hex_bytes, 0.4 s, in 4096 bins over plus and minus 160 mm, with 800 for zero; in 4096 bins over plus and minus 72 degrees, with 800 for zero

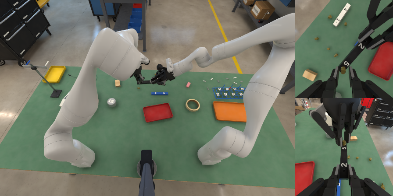R 47 669 585, -76 64 7, 0 -11 99, 19. L -56 659 583, 12 99 11, 61 1 -79, 24. Camera 814, 0 83 56, 100 0 0

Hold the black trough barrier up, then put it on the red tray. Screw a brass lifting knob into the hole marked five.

800800800800800800FFF80B7FD807801803496B85
